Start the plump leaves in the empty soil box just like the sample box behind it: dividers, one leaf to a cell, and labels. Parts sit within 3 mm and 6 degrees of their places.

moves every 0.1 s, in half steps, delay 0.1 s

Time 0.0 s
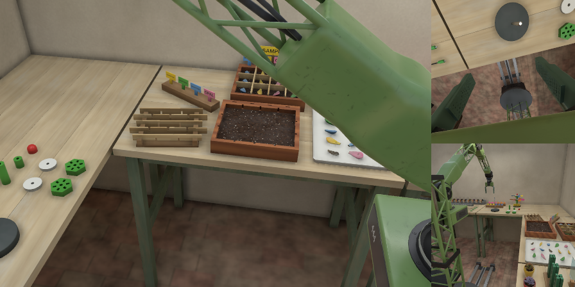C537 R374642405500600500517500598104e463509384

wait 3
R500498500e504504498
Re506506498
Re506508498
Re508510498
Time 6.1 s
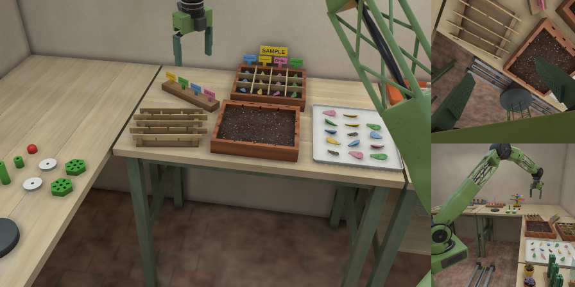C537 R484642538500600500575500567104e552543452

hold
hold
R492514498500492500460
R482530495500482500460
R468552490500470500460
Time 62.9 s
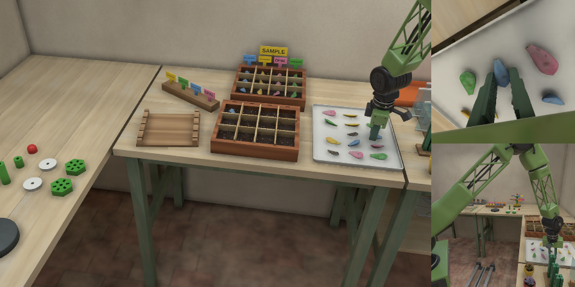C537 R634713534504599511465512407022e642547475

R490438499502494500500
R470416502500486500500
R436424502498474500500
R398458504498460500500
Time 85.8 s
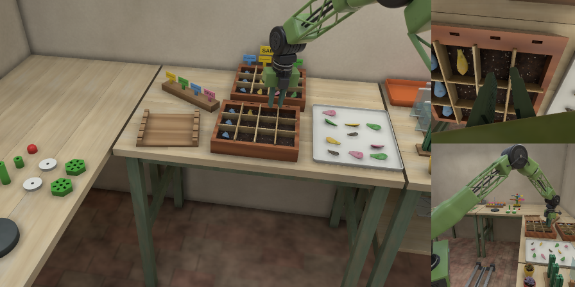C537 R554695552492600498597508521023e603561473

R612500494500446500500
R615500492498446502500
R612502494498446502500
R612498494498444500500
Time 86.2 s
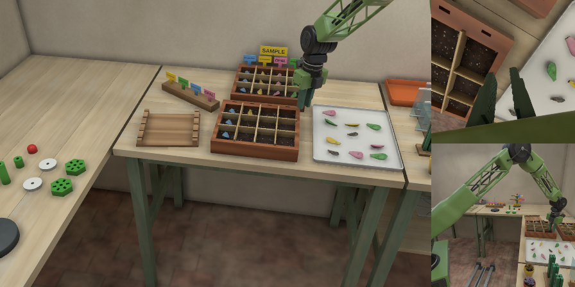C537 R578695551492600495581510558023e617555475

R612498494498444500500
R614502494498446500500
R613504492498446500500
R605516494498450500500
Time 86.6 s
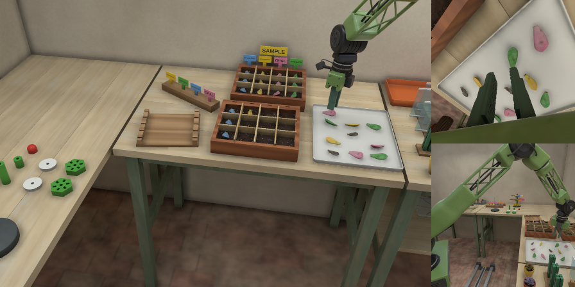C537 R603695550494599491551511585023e631552476

R592534495498456500500
R558546497498472500500
R524544499
R504528500500498498500
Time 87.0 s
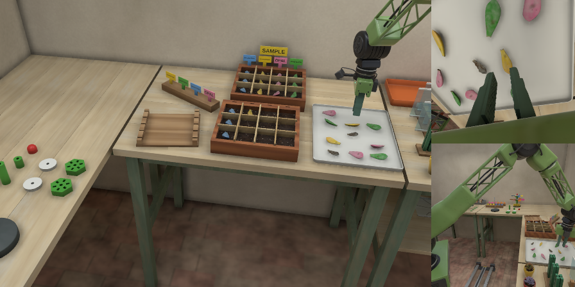C537 R622701549496599488523512596023e641553480

R500510500
hold
hold
R500518500
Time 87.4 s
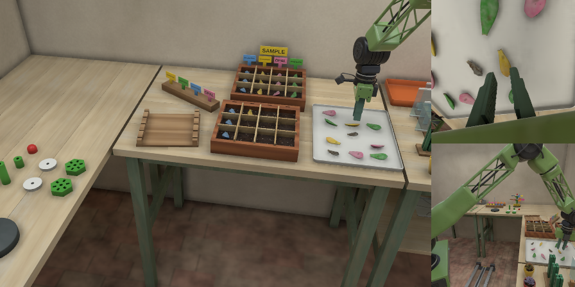C537 R622705549497599488522512597023e640555482

R500536500
R500540502
R500530500
R500518500
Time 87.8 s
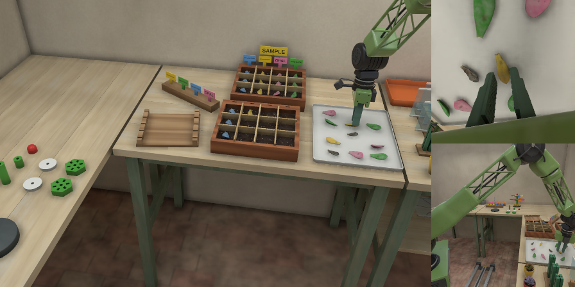C537 R622710549497599488522512597023e640558484

R498510500
hold
R500504500500500500497
hold
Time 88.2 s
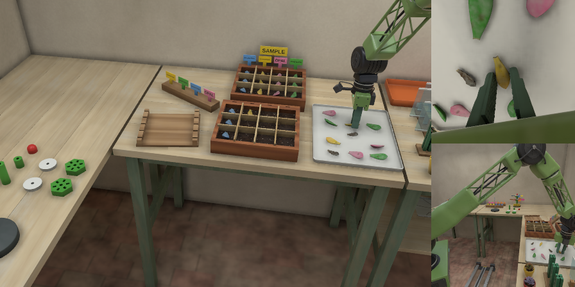C537 R622713549497599488522512597022e639560485

hold
hold
hold
hold
R500502500498500500497
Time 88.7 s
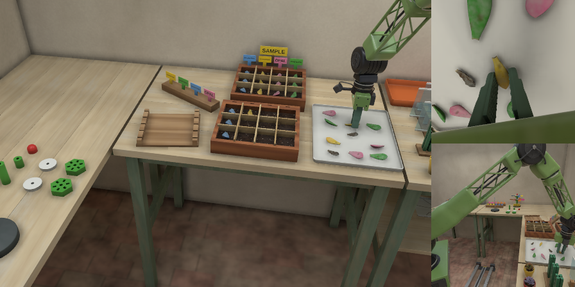C537 R622713549497599489522512597019e639560486

hold
R500490500
R498472498
R492444498500502500500
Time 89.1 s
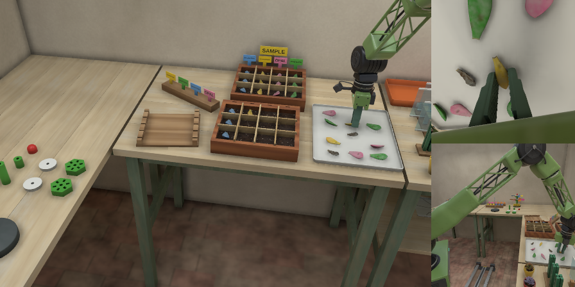C537 R622712549497599488522513597018e639560485

R480418497500508500500
R452422493500522500500
R415450487502538500500
R391484486502550500500
